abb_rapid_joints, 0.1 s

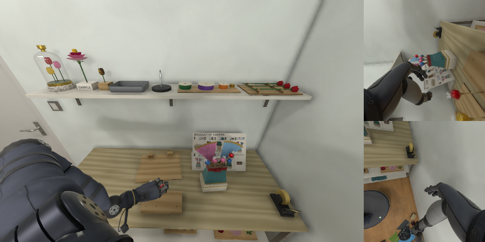R joints -46 83 60 131 86 -96 50, 331 -380 443, -41 11 -91, 88 -24 -42, 96, tips 15 -12 123, 21 106 124, 4 106 125, -13 107 122, -28 104 102. L joints 11 88 -84 123 -87 -51 86, 358 343 240, 82 25 -52, -42 87 -25, 38, tips 15 -20 124, 24 -73 125, 7 -73 126, -10 -40 66, -21 -39 59. Torso joints 911. Base. Head 34 32. Camera 124 51 846, 71 48 -52, 56 -83 0
T_ROB_R: MoveAbsJ [-45.8,83.3,59.9,131.4,86.2,-96.0,50.2], vmax, fine, tool0;
T_ROB_R: g_MoveTo 96.0;
T_ROB_R: Set_thumb [14.9,-12.1,123.1];
T_ROB_R: Set_index [21.1,105.7,124.2];
T_ROB_R: Set_middle [3.9,106.3,125.3];
T_ROB_R: Set_ring [-12.5,106.7,121.6];
T_ROB_R: Set_little [-28.2,104.4,102.2];
T_ROB_L: MoveAbsJ [11.5,87.7,-83.5,122.9,-87.3,-51.3,86.2], vmax, fine, tool0;
T_ROB_L: g_MoveTo 37.8;
T_ROB_L: Set_thumb [14.7,-20.4,124.4];
T_ROB_L: Set_index [23.5,-73.4,125.2];
T_ROB_L: Set_middle [6.6,-73.1,125.5];
T_ROB_L: Set_ring [-9.9,-40.3,65.8];
T_ROB_L: Set_little [-21.2,-38.9,59.5];
Set_torso [911.4];
Set_base [0.0,0.0,0.0];
Set_head [34.2,31.6];

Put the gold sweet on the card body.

T_ROB_R: Set_thumb [14.9,-12.0,123.1];
T_ROB_L: MoveAbsJ [7.8,90.8,-86.4,116.8,-98.5,-55.6,99.9], vmax, fine, tool0;
T_ROB_L: g_MoveTo 38.4;
T_ROB_L: Set_thumb [14.8,-19.8,124.4];
T_ROB_L: Set_ring [-10.0,-40.4,65.8];
T_ROB_L: Set_little [-20.9,-38.9,59.6];
Set_head [34.0,31.6];
